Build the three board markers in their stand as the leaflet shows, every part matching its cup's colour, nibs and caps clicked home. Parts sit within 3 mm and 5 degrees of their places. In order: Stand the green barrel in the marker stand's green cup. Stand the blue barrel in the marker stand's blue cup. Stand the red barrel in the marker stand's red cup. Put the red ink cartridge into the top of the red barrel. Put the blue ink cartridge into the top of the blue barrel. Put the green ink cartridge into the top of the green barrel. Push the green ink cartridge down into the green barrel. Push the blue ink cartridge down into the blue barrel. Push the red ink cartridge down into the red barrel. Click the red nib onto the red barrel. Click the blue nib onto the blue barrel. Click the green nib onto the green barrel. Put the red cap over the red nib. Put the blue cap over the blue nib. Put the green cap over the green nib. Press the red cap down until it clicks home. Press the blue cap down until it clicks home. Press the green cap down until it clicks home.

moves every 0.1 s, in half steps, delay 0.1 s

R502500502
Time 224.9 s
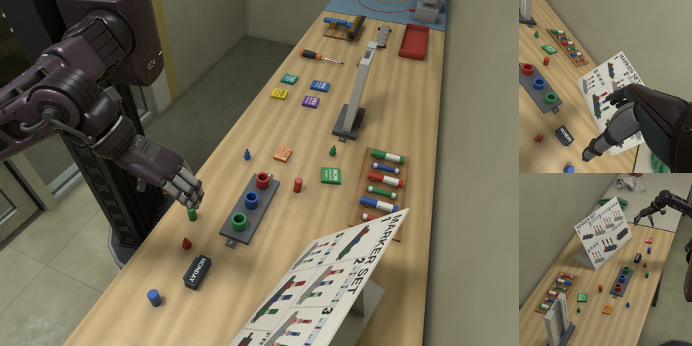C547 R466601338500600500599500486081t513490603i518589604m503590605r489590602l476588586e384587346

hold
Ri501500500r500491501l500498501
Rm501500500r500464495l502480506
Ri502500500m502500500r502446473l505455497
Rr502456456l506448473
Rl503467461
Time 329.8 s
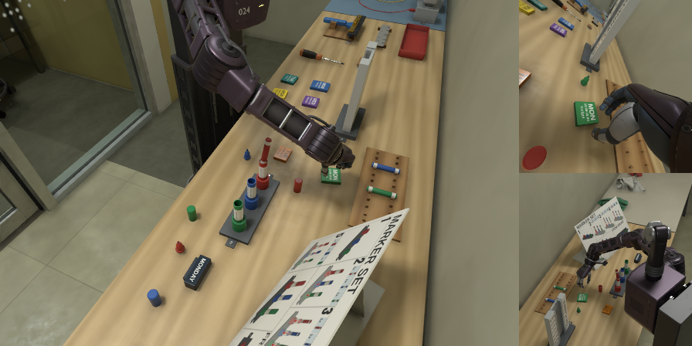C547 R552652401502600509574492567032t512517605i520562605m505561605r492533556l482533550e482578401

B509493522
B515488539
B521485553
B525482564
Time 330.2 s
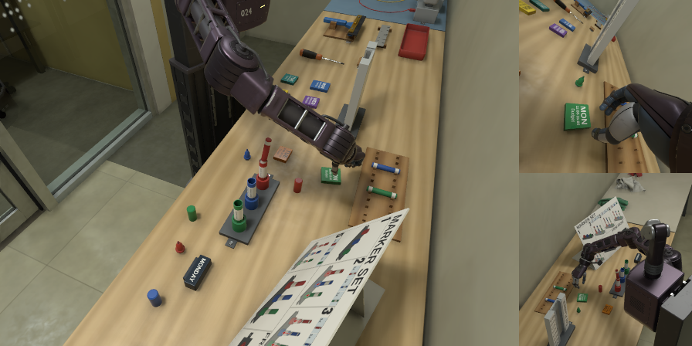C547 R560651403501600509568492573032t512517605i520562605m505561605r492533556l482533550e489578397

B528480569
R502500504 B529479574
B529479572
B527481567
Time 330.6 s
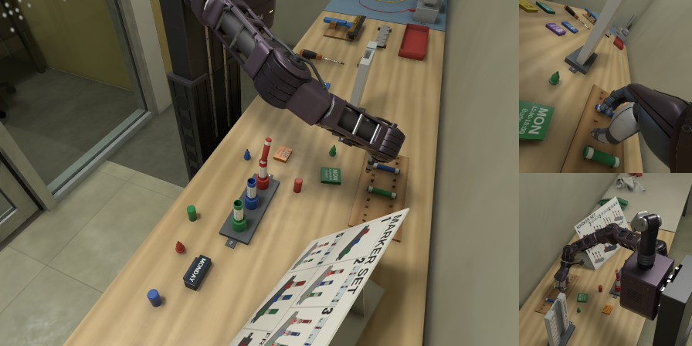C547 R583652407499600510552492585032t512517605i520562605m505561605r492533556l482533550e513578388

B522484557
B517487545
B511491530
B506496514
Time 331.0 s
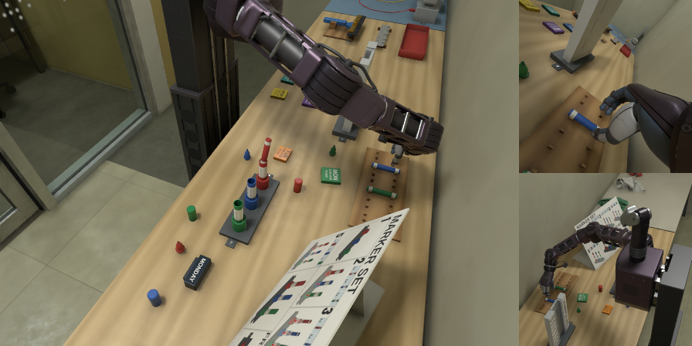C547 R599652414497600509538492592032t512517605i520562605m505561605r492533556l482533550e536578384

hold
hold
hold
hold
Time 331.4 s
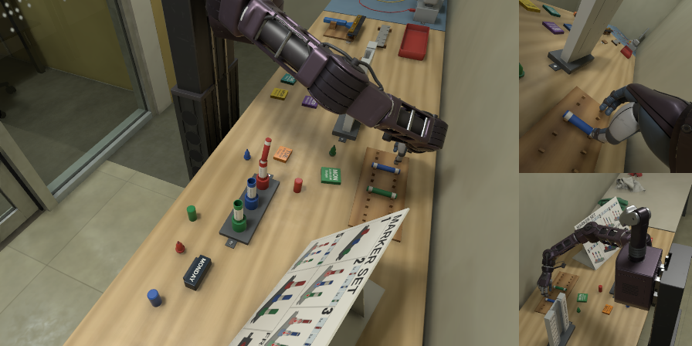C547 R601652415497600509537492593032t512517605i520562605m505561605r492533556l482533550e539577384

hold
R498510502t500502500m500499500
R496522504t501507499i499498500m500497499r500500499l500500499
R496540506t500502500i499500500m500499500
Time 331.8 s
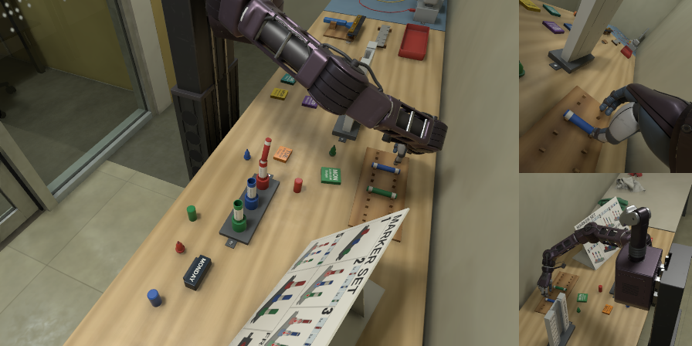C547 R600653415497600509537492593030t512518605i520562605m505561605r492533556l482533550e539578384

R496552508t501506499i500497500m500497499
R496554506t500501500i500499500m500499500
R498544506t500505499i500497500m500497499
R498530504t500502500i500496500m500496500r500500501l500500501
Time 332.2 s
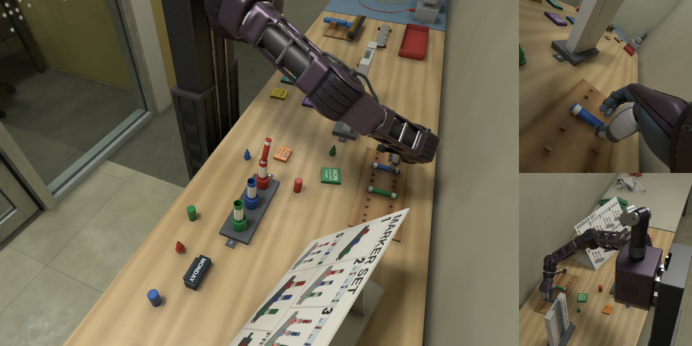C547 R600663416497600509537492593023t513523604i520559605m505558605r492533555l482533550e540585388

R498518504
R498506502500500500500t500501501i500496500m500497501
Rt500502501i500496501m500496501
Ri500496500m500496500
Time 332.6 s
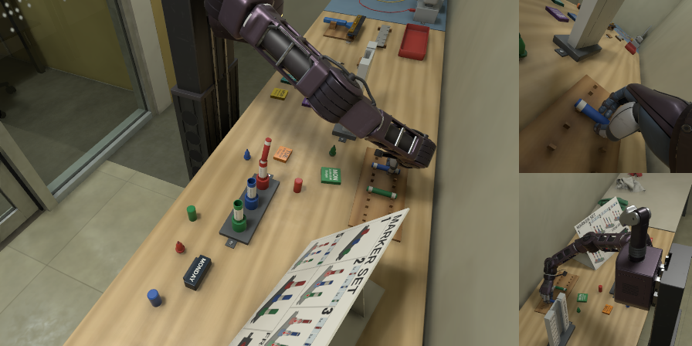C547 R600666416497600509537492593017t513525604i520555605m505554605r492533556l482533550e540588391

R500500502t500504500i500495500m500495500
Rt500506500i500494500m500494500
Rt500502500i500498500m500499500
Rt500506498i500498499m500498498r500500499l500500499
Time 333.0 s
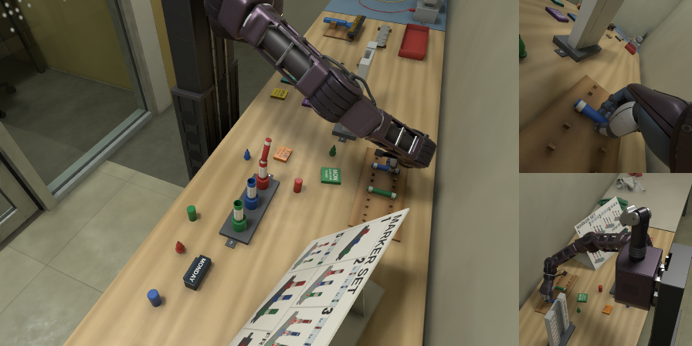C547 R600666416497600509537492593012t513526605i520551606m506551606r492533556l482533550e540588391

R498500502t500511496i499496498m499496497r500500498l500500498
R498494502t501514495i499494498m499494497r500500497l501500498
R498480502i499494498l501500498
R500462502m500493497r500500498l501500498
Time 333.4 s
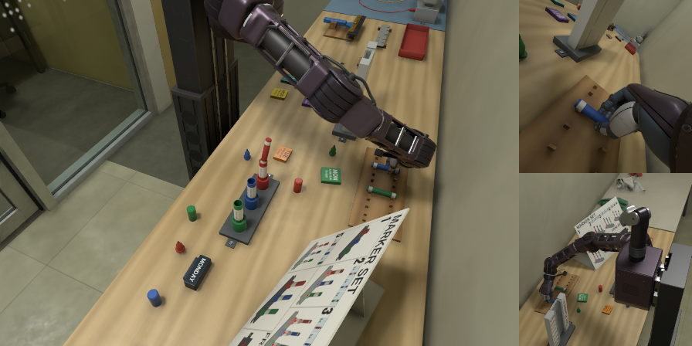C547 R600665416497599510537492593011t513528604i520551606m505551605r492533553l482533549e540588391

R498446502500498494500i499493497r500500498
R494438504501494488500r500500498l500500498
R488438505505490476500
R482446507506486462500i499494498r500500498l500500498
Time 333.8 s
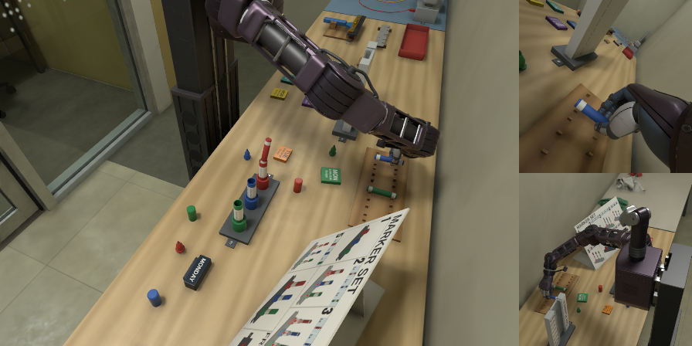C547 R600655416502599510534490593010t513527604i520550605m505551605r492533551l482533546e538581385

R476458509508482450500
R474468511508480444500r500500498l500501498
R476474509507480442500
R478478509508480444500
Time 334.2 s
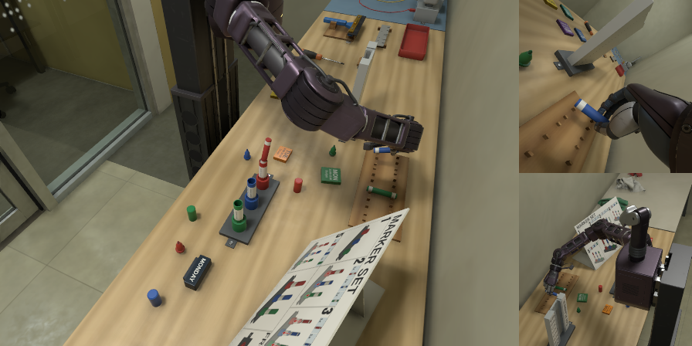C547 R596647418532593516517477596010t513527604i520551605m505551605r492533549l482534544e526580375

R482482507506484454500r500501499l500501499
R486488507505488466500
R492494506503492480500
R496498504
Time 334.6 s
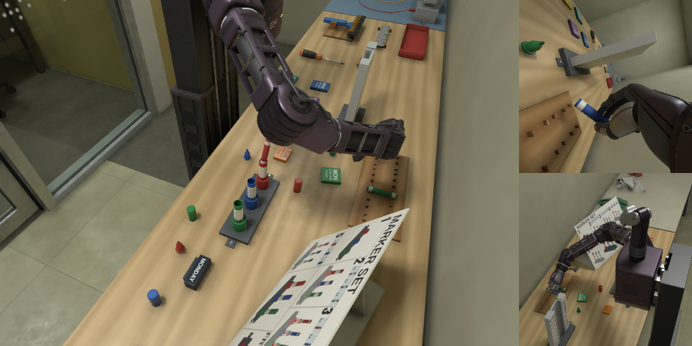C547 R594644419555580524500471596010t513527604i520551605m505551605r492534548l482535543e515586371

Rr499501499
hold
hold
B499498496
B496493485
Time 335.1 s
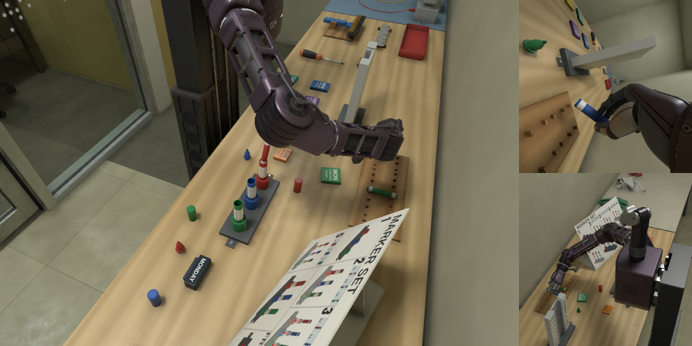C547 R594644419557579525499471596010t513527604i520551605m505551605r491535547l482535543e514588371

Rr500501500 B493486470
B489479454
B485473441
B482468432
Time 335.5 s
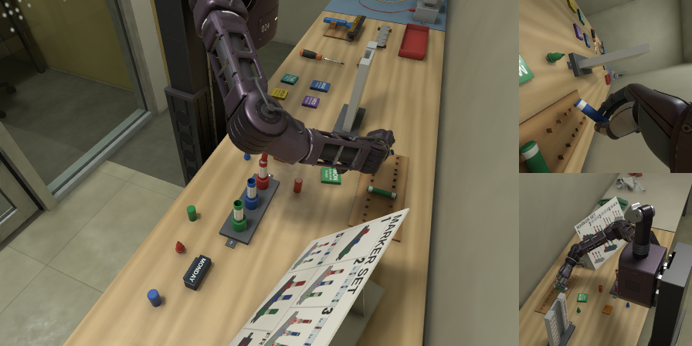C547 R582644404559579519508471595010t513527604i520551605m505551605r491536547l482535543e501587366

B481466428
B481467428
B482469430
B484473439
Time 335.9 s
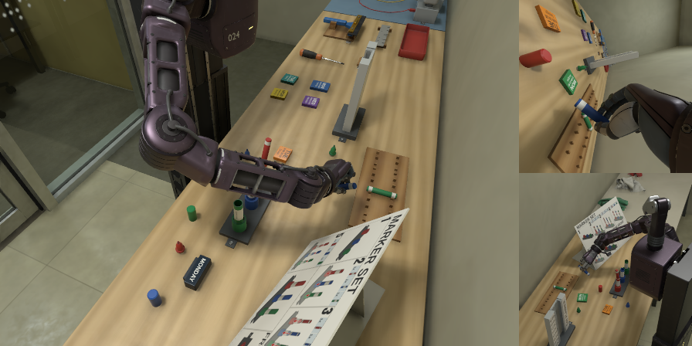C547 R550644376562578507528470591010t513527604i520551605m505551605r491536547l482535543e464587356

B487477450
B491483464
B495490480
hold
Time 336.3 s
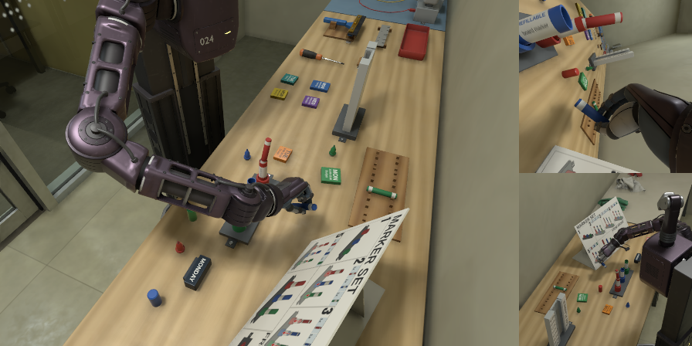C547 R527644362562578498540470587010t513527604i520551605m505551605r491536547l482535543e437588354

hold
hold
hold
hold
